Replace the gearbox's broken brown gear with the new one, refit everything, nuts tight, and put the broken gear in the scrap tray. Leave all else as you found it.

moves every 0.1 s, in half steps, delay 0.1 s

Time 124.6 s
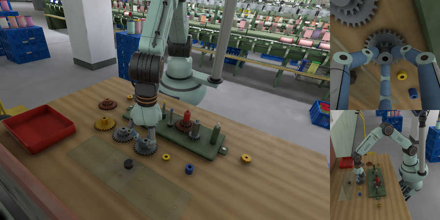C533 R492600358500600500600500496032t500475646i521512646m480513646e506490431

R519438515500524500500i503502500
R538438528500538500500
R557442541500550500500
R569448549502558499500
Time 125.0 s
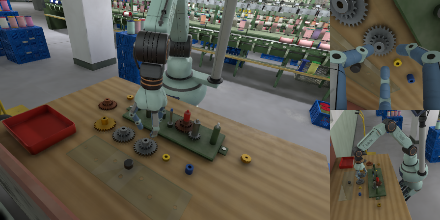C533 R498587363500600499597500474043t500471646i526515646m475515646e510482440

R574452552502562499500
R576462553502564499500
R577472555502562499500
R573486553502556499500
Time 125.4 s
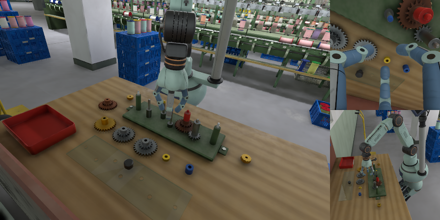C533 R514577374500600499575500434043t500471646i526515646m475515646e515473452

R567502550502548499500
R550522536502534499500
R531534521500522500500
R516532510500512500500
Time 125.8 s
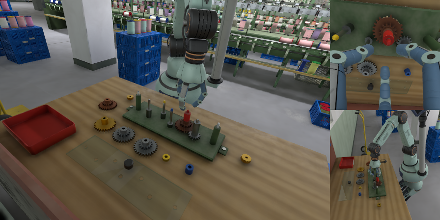C533 R527579383500600500550500414043t500471646i526515646m475515646e518471456

R505522503502506499500
R501512502
hold
hold
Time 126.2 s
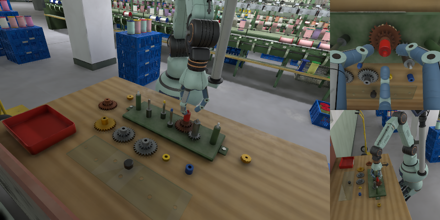C533 R528583384500600500546500411043t500471646i526515646m475515646e518471455

R498508501t500504500i496498500m504498500
R498518501
R500522500t500504500i496498500m504498500
R501522502t500504500i496498500m504498500
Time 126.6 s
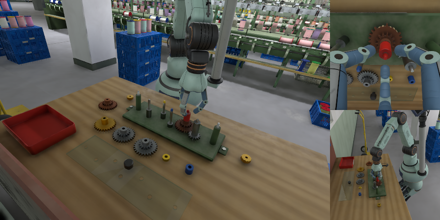C533 R528586384500600500547500411035t500475646i522513646m478513646e518472453

R501516502t500504500i496498500m504498500
R500510500t500504500i496498500m504497500
Rt500504500i496497500m504497500
Rt500504500i496497500m504497500
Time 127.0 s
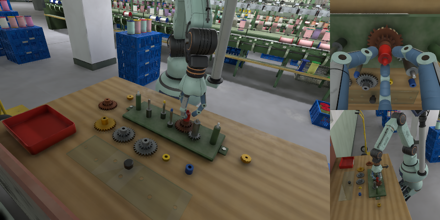C533 R528589385500600500547500411026t500479646i518511647m482510647e519473452

R500500500t500504500i496497500m504498500
Rt500504500i496498500m501500500
Rt500502499i496498498m504498498
Rt500506497i490495495m510494495
Rt500508496i488493493m513492493
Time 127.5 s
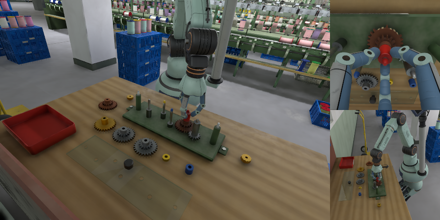C533 R528589385500600500547500411021t500482647i516509647m483510647e519473452

Ri489494494
R500498500m512494494
R500486500i490494495
R500468500
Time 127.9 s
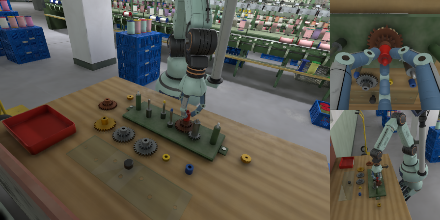C533 R528588385500600500547500411019t500482646i514509646m484508646e519473453

R500442500
R502422499
R504408489
R506412473t500509496i489493494m513494493
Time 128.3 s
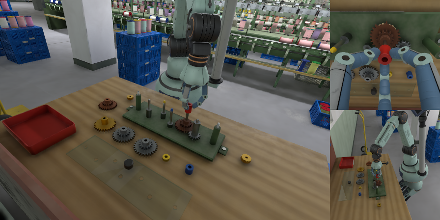C533 R529574384500600500547500411019t500482646i515509646m484508646e518469460

R514438443t500510495i487492493m515493492
R523472417500500500500t500511494i486491491m516492491
R527506403i486491492
R528530401t500511495
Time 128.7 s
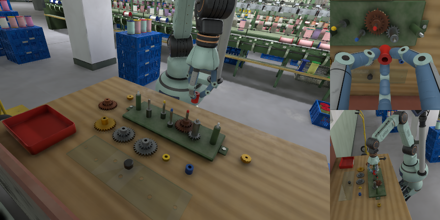C533 R532563370500600500547500412018t500483645i514508646m485508646e521475449

R527544403
R526552405
R523560411
R523566414
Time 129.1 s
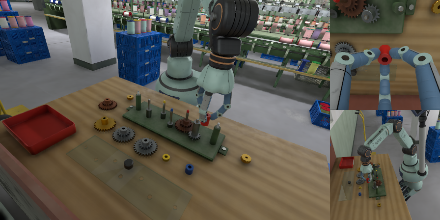C533 R538573350500600501547501412018t500483646i514508646m485508646e525490429

R521570418
R521576421
R517576432
R513572448
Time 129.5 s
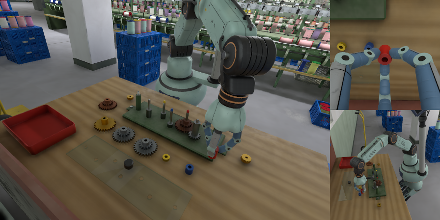C533 R542588332500600501547501412018t500483646i514508646m485508646e530510414

R506562468
R504552483
R502534493
R500524497
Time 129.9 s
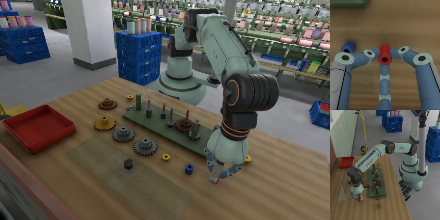C533 R544600326500600501547501412018t500483646i514508646m485508646e531520409

R499512498
hold
hold
hold
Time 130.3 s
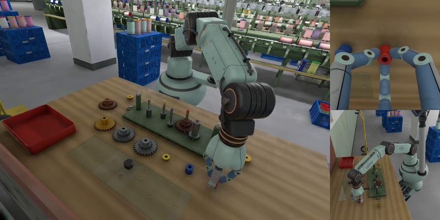C533 R544602326500600500547500412018t500483646i514508646m485508646e531521409

Rt500506497i493495496m508496496
R500502500t500501500i499500500m501500500
Rt500498500i502501500m498501500
R501498502t500496500i503502500m497502500
R501480502t500489500i510505500m491505500
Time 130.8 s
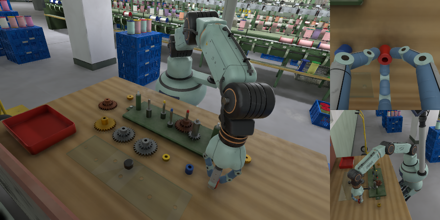C533 R544602326500600500547500412022t500481646i516509646m483509646e531520409

R498458504t500488500i511506500m490506500
R493438525t500492500i508505500m493505500
R487428549
R483428568t500500501
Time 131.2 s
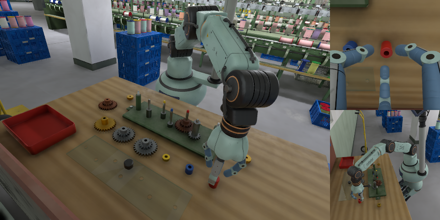C533 R543593329500600500547500412044t500470646i526515646m474515646e529509415

R479436579
R477444586
R475450590
R474456595
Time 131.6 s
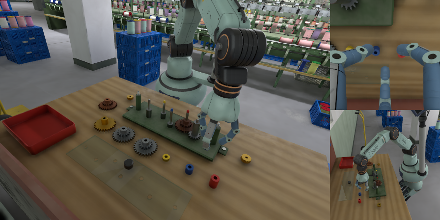C533 R538579347500600499547499412045t500470647i526515646m474515646e524488431

R473462597
R473474597
R475488599
R475510593
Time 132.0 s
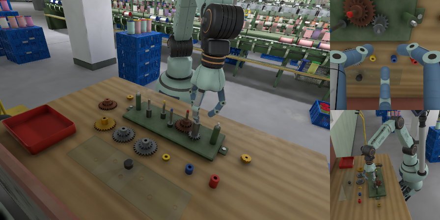C533 R533572369500600499547499412045t500470647i526516646m474515646e520474450

R477530581
R485546556
R492550528
R498542510
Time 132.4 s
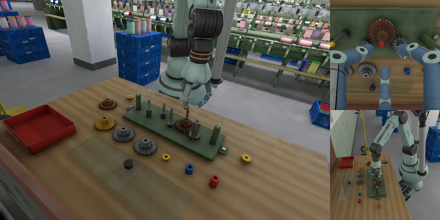C533 R529580384500600500547500411045t500470647i526516646m474515646e518471456

R500528503
hold
R498504501
hold
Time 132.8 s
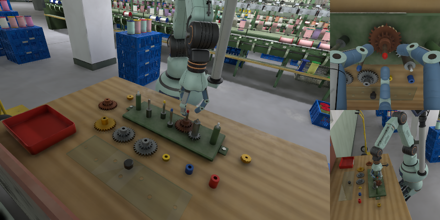C533 R529585385500600500547500411045t500470647i526516646m474515646e518472455

R500500500
R502502499t500506500i497498501m503498501
R499518498
R499534498i497498500m504498500
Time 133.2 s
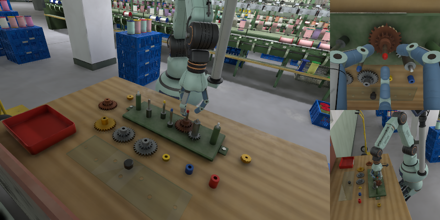C533 R528586385500600500547500411039t500474647i525515647m476514647e518472454

R499544498t500506500i495497500m505497500
R500546500t500505500i495497500m505497500
R500534500t500506500m504497500
R500522500t500506500i495497500m505497500
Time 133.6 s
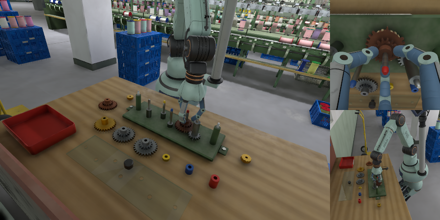C533 R528595384500600500546500411028t500480647i520512647m481511647e519475448

Rt500501500i495497500m505497500
Ri495497500m505497500
Rt500505498i495497498m504498498
Rt500514494i487492492m513493492
Rt500520490i478488486m521488486
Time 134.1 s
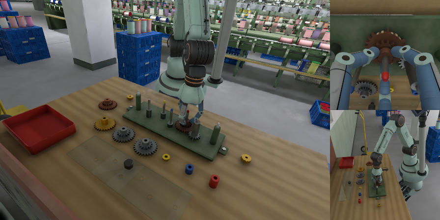C533 R528596384500600500546500411022t500482647i517510647m483509647e519475448

Rt500521489i476486484m524487484
R502500499m523487485
hold
R502498499
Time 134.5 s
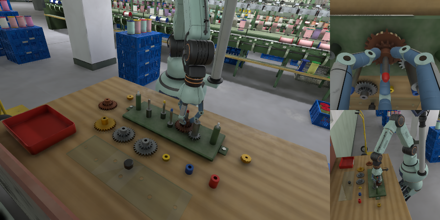C533 R528597385500600500546500411020t500483646i516509646m484509646e519475448

R502488499
R502472499
R500444500
R500420500
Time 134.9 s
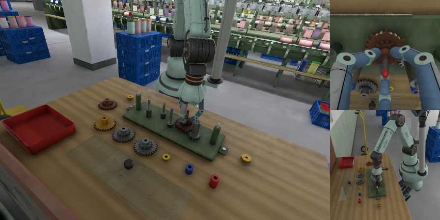C533 R528593385500600500547500411020t500483646i516509646m484509646e519473451

R499402498
R496394498
R480396496
R461402494
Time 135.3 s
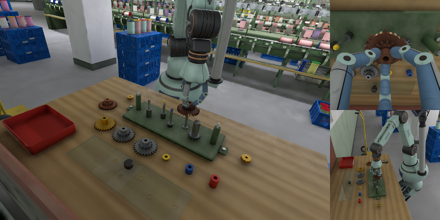C533 R527571384500600500547500412020t500484646i517509646m485509646e518468462

R434420491i476488485m522485486
R413440488
R400464486
R396478484
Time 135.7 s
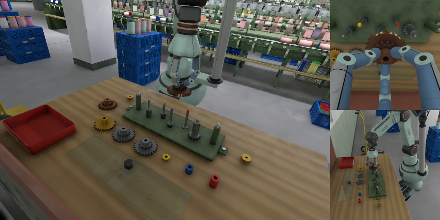C533 R512556382500600500547500412020t500484646i516509646m484509646e514468465

R393492484
R393502484
R392508486
R392514486
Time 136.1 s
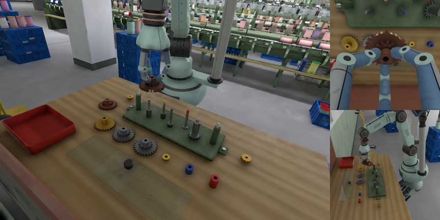C533 R488554379501600500547500412020t500484646i516510646m484509646e509471459

R392520486
R393522484
R395526483
R396530484
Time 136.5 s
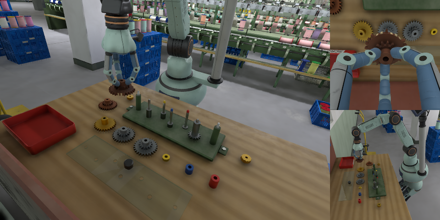C533 R465558376501600500547500412020t500484646i516510646m484509646e499477451

R397532486
R397534486
R397538486
R400540486
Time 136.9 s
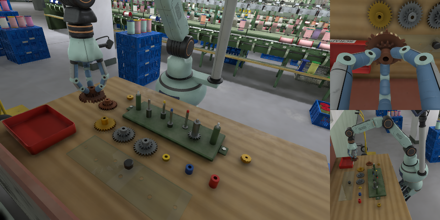C533 R442566372501600500547500412020t500484646i516510646m484509646e487488442

R400544486
R403548486
R409550487
R417552487
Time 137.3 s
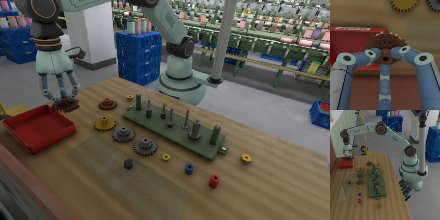C533 R421575370501600500547500412020t500484646i516510646m484509646e474505435

R435548490
R452542494
R473532497
R486524496
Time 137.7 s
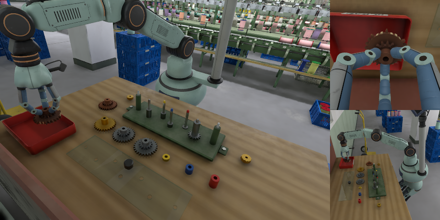C533 R408585368500600500547500412020t500484646i516510646m484509646e466520432

R496512498
hold
hold
R500508500
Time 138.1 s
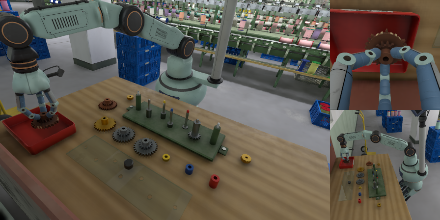C533 R407588368500600500547500412020t500484646i516510646m484509646e465521432

R500520500
R500534500
R500542500
R500542500
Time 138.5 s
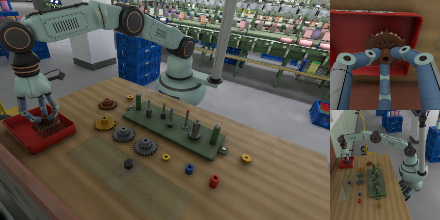C533 R407593368500600500547500412020t500484646i516510646m484509646e465523431

R500534500
R500524500t500519490i477486485m523486485
R500516500
hold
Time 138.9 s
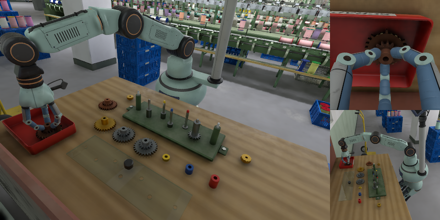C533 R407600368500600500547500412020t500484646i516509646m484509646e465524431

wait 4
R500502500
hold
hold
R500504500t500510496i487493494m512492494
Rt500499500i499500500m501500500
Rt500498500i502501500m498501500
R500502500t500496500i503502500m497502500
R500484500t500489500i509505500m491505500
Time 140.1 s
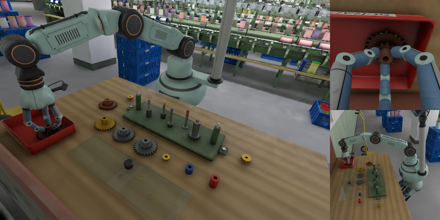C533 R407601368500600500547500412024t500481647i518510647m483510647e465524431

R501462502t500487500i511507500m489506500
R509450513t500491500i507504500m493504500
R519446528i502502500
R536458551
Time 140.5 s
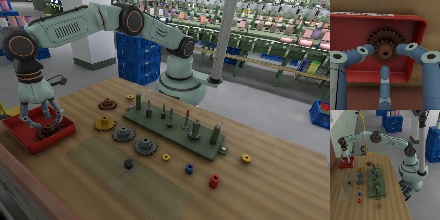C533 R408593370500600500547500412046t500469647i527515647m474515647e467515434

R550476570
R560488581
R559498583
R559506583
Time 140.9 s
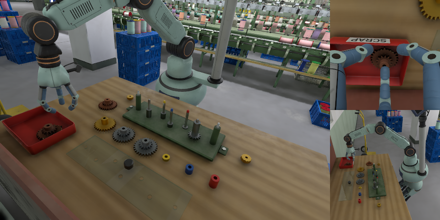C533 R419588385499600499547500412045t500469647i526515647m474515647e477493445

R558510582
R557512580
R558516582
R556518579
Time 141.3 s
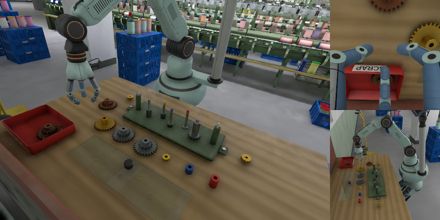C533 R432590403499600499546500411045t500469647i526515647m474515647e486480455

R550518570
R539518557
R530518543
R519514528
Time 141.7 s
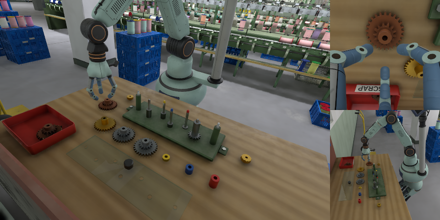C533 R441594417499600499546500411045t500469647i526515647m474515647e492475461

R513512518
R507508508
hold
hold
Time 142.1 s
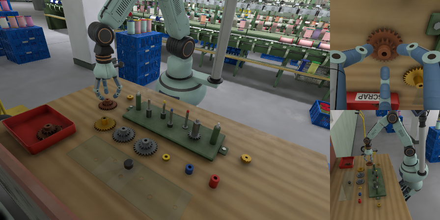C533 R444596420500600500546500411045t500469647i526515647m474515647e492474462

hold
R497508497t500505500i496497500m504498500
R495516494
R495520494t500505500i496497500m504498500
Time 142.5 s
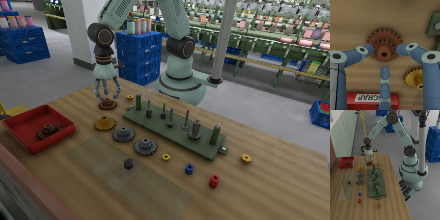C533 R443598420500600500546500411039t500473647i524514647m476514647e491475461

R496522498t500505500i495498500m504497500
R497516500t500505500i495498500m504497500
R500510500t500505500i495498500m504497500
Rt500505500i496497500m504498500
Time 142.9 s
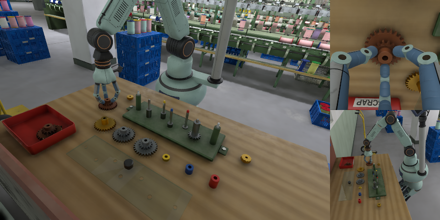C533 R443602419500600500546500411028t500479647i519511647m480511647e489477459

Rt500505500i496497500m504498500
R500500500t500505500i496497500m504498500
Rt500500499i499499500m505498500
Rt500507496i491495495m509495495
Rt500515492i482489489m517490489
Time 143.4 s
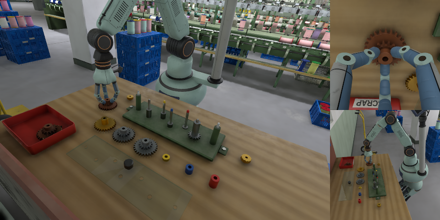C533 R443602419500600500546500411023t500481647i517510647m483510647e489477459

Rt500518491i478488486m520488487
Rt500514494i483490490m516491491
R500498500
R500486500
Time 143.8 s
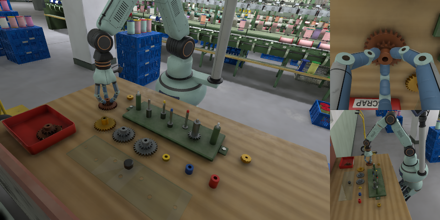C533 R443602419500600500546500411020t500483646i515509646m484509646e489477459

R502472499
R506448498
R512428495t500515493i482489490m516490491
R529414488t500517492i480488488m519489489
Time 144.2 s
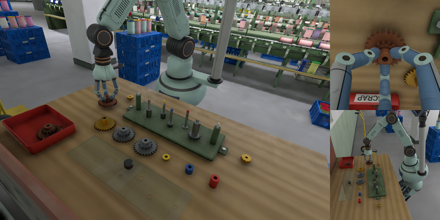C533 R444593419500600500546500411020t500483646i515509646m484509646e494473463

R548416482502502499500t500518491i478487486m521488487
R563426475t500519490i477486485m522487486
R576438468
R586452465500502500500
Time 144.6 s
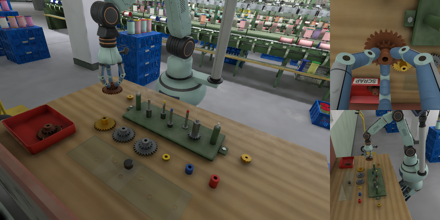C533 R455576414500600500546500411019t500483646i515509646m484509646e505467470

R592464462
R595476463499502498500
R596486461
R596492461500502497500
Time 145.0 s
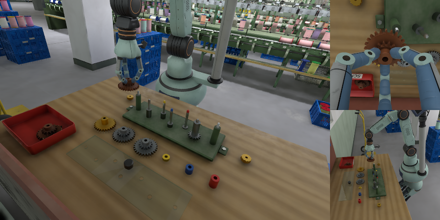C533 R475569406499600500544500410019t500483646i515509646m484509646e511465474

R596496458500502497500
R598502457499502498500
R599508459499502498500
R601512460
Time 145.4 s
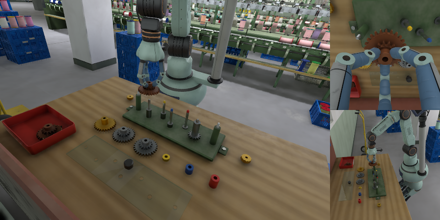C533 R496569397499600500543500410019t500483646i515509646m484509646e513466472

R598516460500502497500
R592518462
R583520465499502498500
R570520471
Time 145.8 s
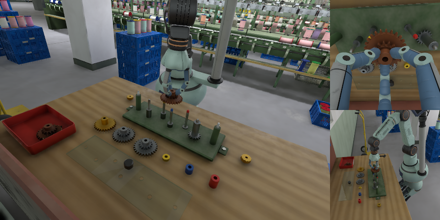C533 R517572389499600500542501409019t500483646i515509646m484509646e516468464

R554518477
R537516484
R523514490
R510506496
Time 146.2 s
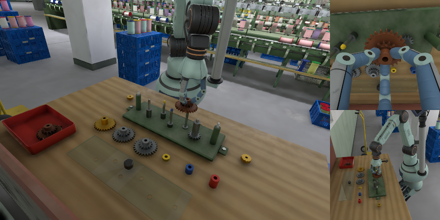C533 R527576385499600500541500409019t500483646i515509646m484509646e518470459

hold
R500500500
hold
R500500500
R500502503500498500500
